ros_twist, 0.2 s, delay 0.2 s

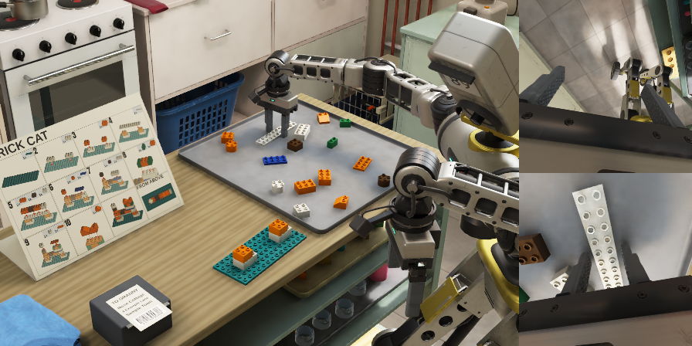R 409 -644 17, 0 -1 -100, 73 -69 1, 44. L 319 377 283, 0 0 -100, 0 -100 0, 110. Base. Camera 631 1316 1081, -7 -85 -52, -100 9 0

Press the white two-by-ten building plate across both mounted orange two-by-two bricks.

right_twist: {linear: {x: -0.001, y: -0.004, z: -0.001}, angular: {x: 0.00, y: 0.00, z: 0.00}}
right_gripper: {position: 0.004}
left_twist: {linear: {x: 0.000, y: 0.000, z: 0.000}, angular: {x: 0.00, y: 0.00, z: 0.00}}
left_gripper: {position: 0.110}
cmd_vel: {linear: {x: 0.000, y: 0.000}, angular: {z: 0.00}}
